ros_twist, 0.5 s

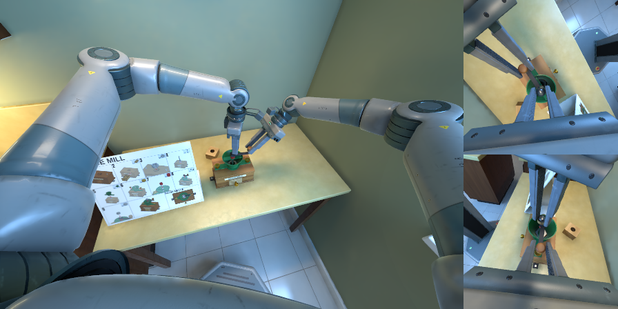R 643 16 185, -27 58 -77, 91 42 0, 27. L 607 79 210, 0 0 -100, -100 2 0, 25. Base. Camera 135 14 715, 65 11 -75, 17 -99 0

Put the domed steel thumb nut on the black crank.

right_twist: {linear: {x: 0.000, y: 0.001, z: 0.000}, angular: {x: 0.00, y: 0.00, z: 0.00}}
right_gripper: {position: 0.027}
left_twist: {linear: {x: 0.000, y: 0.026, z: -0.010}, angular: {x: 0.00, y: 0.00, z: 0.00}}
left_gripper: {position: 0.000}
cmd_vel: {linear: {x: 0.000, y: 0.000}, angular: {z: 0.000}}
